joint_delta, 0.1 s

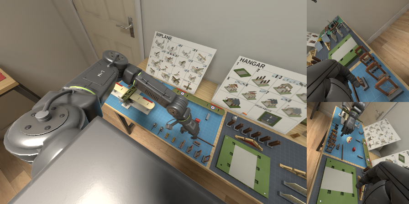R joints 80 114 -86 113 126 -68 -70, 300 -449 1043, 0 0 -100, 50 86 0, 28, tips 12 12 105, 13 67 105, 5 37 62, -9 34 55, -18 33 50. L joints 74 34 -107 118 64 -38 2, 346 -15 879, 0 2 -100, -2 100 2, 24, tips 13 -14 104, 13 -65 105, 5 -37 63, -8 -34 56, -18 -33 50. Torso joints 772. Base. Head 32 56. Camera 112 36 1430, 47 30 -83, 54 -84 0

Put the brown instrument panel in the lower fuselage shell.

R500501500501500500500501t500500500i500500500m500500500r500500500l500500500 L482395520414503496508501t500500500i500500501m500500500r500500500l500500500 B500500500
